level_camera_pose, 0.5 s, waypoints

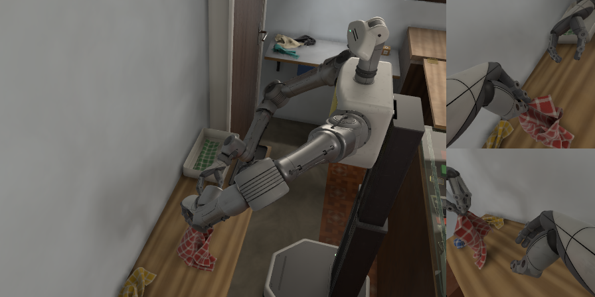R -36 1222 1101, 7 65 -76, -100 0 -9, 36, tips 14 25 134, 25 77 136, 7 77 136, -12 77 131. L -85 1144 916, 1 100 0, 70 -1 -72, 0, tips 17 -42 134, 27 -53 135, 7 -53 136, -12 -52 132. Base. Camera 1371, 1 66 75, 100 -1 0
R491806525507565424400500491036t500500500i500500500m500500500r500500500 L479786479501600500570499428000t500500500i500500500m500500500r500500500 B500500500

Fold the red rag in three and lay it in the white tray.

R492804528505555417400500494036 L477774484501600500576499435000t503477491i494513494m499508496
